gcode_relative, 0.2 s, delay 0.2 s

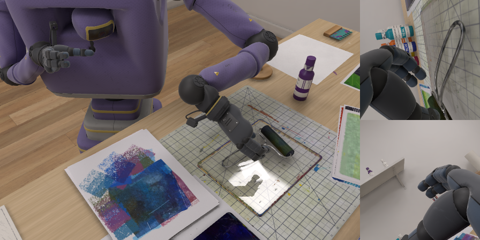R 399 35 228, 24 97 11, 90 -26 35, 83, tips 17 -11 104, 26 92 107, 7 92 107. L 500 468 56, -22 77 -59, -95 -31 -4, 47, tips 17 -9 105, 26 -71 106, 7 -71 106. Camera 1055 307 621, -74 -3 -67, -4 100 0

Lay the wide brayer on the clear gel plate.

T2 G91 G1 X7.2 Y4.5 Z31.6 A-4.0 B-0.2 C-0.6 S46.1
